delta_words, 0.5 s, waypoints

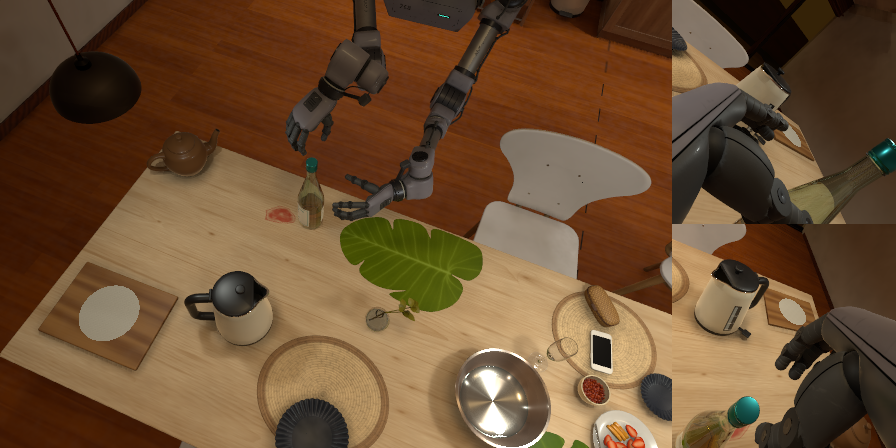R -5 877 737, 0 100 0, -79 0 -61, 53, tips 15 13 124, 24 80 125, 5 80 126, -14 81 122, -35 81 109. L 84 1039 701, -94 10 32, 32 1 95, 95, tips 14 8 124, 25 -101 126, 5 -102 125, -16 -102 122, -38 -96 106. Base. Camera 1250, 5 87 50, 100 -6 0

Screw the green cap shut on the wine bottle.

done
